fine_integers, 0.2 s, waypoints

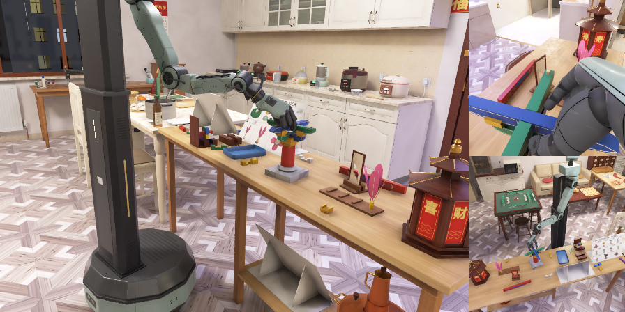R 350 -646 235, 58 -1 -82, -2 -100 0, 29, tips 19 23 149, 20 90 150, 8 52 88, -13 48 79. Base. Camera -844 -1476 556, 69 65 -31, 69 -72 2
35041,-64632,23477,29899,-356,9470,2856,1947,2307,14871,1957,8956,14995,804,5191,8819,-1293,4821,7873,0,0,0

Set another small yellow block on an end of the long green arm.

35059,-64129,25128,29985,-223,9472,2876,1927,2303,14865,1953,8940,14991,825,5203,8972,-1293,4816,7959,-16,0,0
